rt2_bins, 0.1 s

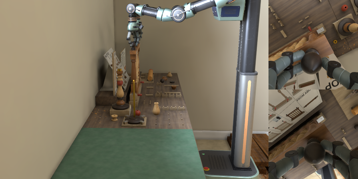R 692 -267 419, 0 0 -100, -51 -86 0, 25, tips 0 -22 145, 12 20 146, -12 21 146. L 674 110 420, 0 0 -100, 50 86 0, 26, tips 0 21 145, 12 -22 146, -12 -23 146. Base. Camera 402 2225 681, 12 -96 -26, -99 -12 -1

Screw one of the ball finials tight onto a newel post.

0 128 128 128 128 128 92 234 128 126 129 128 129 128 128 130 129 128 128 128 128 128 87 233 128 131 130 128 126 129 128 127 129 128 128 128
